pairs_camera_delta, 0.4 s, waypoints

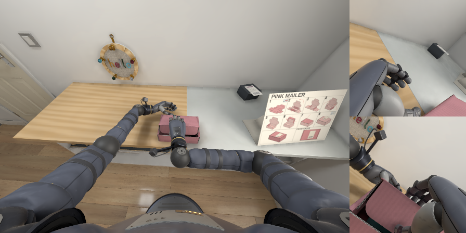R -9 56 625, -4 5 100, -6 -100 5, 49, tips 15 15 124, 22 79 126, 4 78 125, -12 78 122, -28 80 109. L -9 -36 768, 90 44 4, -33 72 -60, 46, tips 15 -16 124, 21 -78 126, 4 -78 125, -12 -78 121, -28 -80 109. Base. Head 0 50. Camera 632, 0 -64 -77

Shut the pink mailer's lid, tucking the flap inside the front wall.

R: position x=+0 y=+7 z=+5 rotation rx=+2.5 ry=+0.0 rz=+0.0 grip=-14 thumb thumb_x=+1 thumb_y=+3 thumb_z=+0 index index_x=-1 index_y=-3 index_z=-1 middle middle_x=-1 middle_y=+0 middle_z=+0 ring ring_x=+0 ring_y=+0 ring_z=+0 little little_x=+0 little_y=+0 little_z=+0 | L: position x=+0 y=+0 z=+1 grip=+1 thumb thumb_x=+0 thumb_y=+0 thumb_z=+0 index index_x=+0 index_y=-1 index_z=-1 little little_x=+0 little_y=+0 little_z=+0 | base forward=+0 left=+0 turn_left=+0.0 | head pan=+0.1 tilt=+0.0
